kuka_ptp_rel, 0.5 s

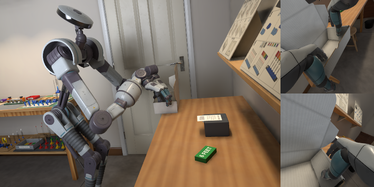R joints 57 19 -52 118 -19 -115 87, 664 -55 70, 32 -5 -95, 67 -70 26, 58, tips 20 17 154, 29 96 155, 6 96 155. L joints 43 39 -24 121 46 -80 8, 604 159 27, -8 -3 -100, -82 57 5, 99, tips 21 2 153, 30 -118 155, 6 -119 154. Torso joints 449. Base. Camera 872 -1488 495, -24 94 -23, 97 22 -13

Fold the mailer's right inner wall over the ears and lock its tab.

R: PTP_REL {A1 -4.04, A2 3.23, A3 -2.47, A4 2.01, A5 -9.67, A6 10.57, A7 -5.52}
R: GRIP(54.5)
R: SET_thumb({thumb_x 0.9, thumb_y 0.8, thumb_z 0.1})
R: SET_index({index_x 0.5, index_y 1.9, index_z 0.0})
R: SET_middle({middle_x 0.0, middle_y 1.6, middle_z 0.0})
L: PTP_REL {A1 -0.05, A2 0.04, A3 0.04, A4 0.09, A5 0.01, A6 0.00, A7 0.02}
L: GRIP(103.3)
